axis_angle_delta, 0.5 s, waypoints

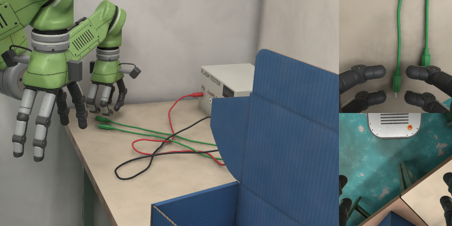R 318 3 187, 0 0 -100, 0 100 0, 126, tips 18 -74 147, 18 74 147, -18 74 147, -18 -74 147. L 180 514 28, 0 0 -100, -3 -100 0, 23, tips 19 20 130, 18 -20 130, -18 -19 130, -18 20 130. Base. Camera 777 -768 571, -29 89 -36, 94 33 5

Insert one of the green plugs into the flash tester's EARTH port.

right position: 0.0 0.0 0.0
left position: 0.5 0.3 -2.3; rotation: -0.01 0.03 -1.00 3.4; gripper: 2.3; thumb: 0.0 0.0 0.0; index: 0.0 0.0 0.0; middle: 0.0 0.0 0.0; ring: 0.0 0.0 0.0
base: 0.0 0.0 0.0
